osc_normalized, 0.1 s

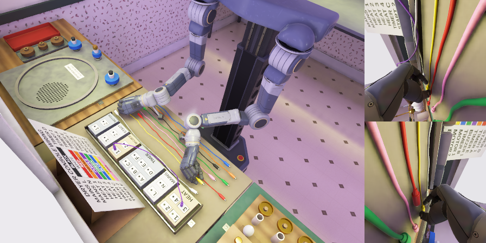R 490 -305 10, 2 -82 -57, 100 0 4, 7, tips 13 31 124, 15 64 125, 6 43 74, -10 40 66, -22 39 59. L 495 217 11, 2 82 -57, -100 0 -4, 6, tips 11 -31 125, 15 -61 126, 6 -43 74, -10 -40 66, -22 -39 59. Base. Camera 883 437 920, -47 -41 -78, -71 70 7

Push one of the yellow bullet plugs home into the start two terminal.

[0.002, 0.001, 0.000, 0.000, 0.000, 0.000, 0.97, 0.000, 0.000, 0.000, 0.000, 0.000, 0.000, 0.000, 0.000, 0.000, 0.000, 0.000, 0.000, 0.000, 0.000, 0.000, 0.000, -0.002, -0.003, 0.000, 0.000, 0.000, 1.00, 0.000, 0.000, 0.000, 0.001, 0.007, 0.001, 0.000, 0.000, 0.000, 0.000, 0.000, 0.000, 0.000, 0.000, 0.000, 0.000, 0.000, 0.000]
